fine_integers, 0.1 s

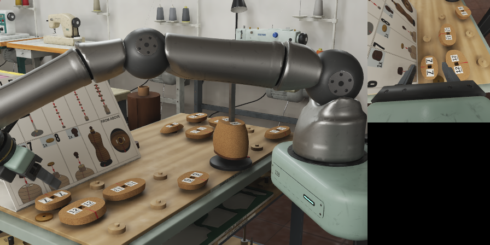R 628 -156 83, -55 -44 -70, -62 78 0, 68. Base. Camera 580 881 492, -24 -93 -27, -97 25 -1
62825,-15598,8345,7859,-22431,3264,6844,0,0,0

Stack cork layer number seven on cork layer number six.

62556,-15838,7945,7855,-22441,3261,6844,0,-1,2
